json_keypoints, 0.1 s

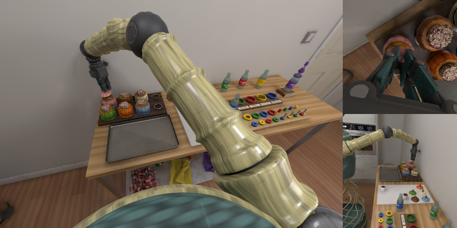R 918 179 149, 0 1 -100, -74 -68 0, 12. Base. Head -16 45. Camera 128 -23 619, 68 -20 -71, -28 -96 0
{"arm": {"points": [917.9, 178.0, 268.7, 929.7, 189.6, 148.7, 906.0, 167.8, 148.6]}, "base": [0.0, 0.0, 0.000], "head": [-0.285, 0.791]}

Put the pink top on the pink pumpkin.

{"arm": {"points": [918.3, 178.0, 254.1, 929.5, 189.0, 134.2, 907.1, 168.3, 134.1]}, "base": [0.1, 0.0, 0.000]}
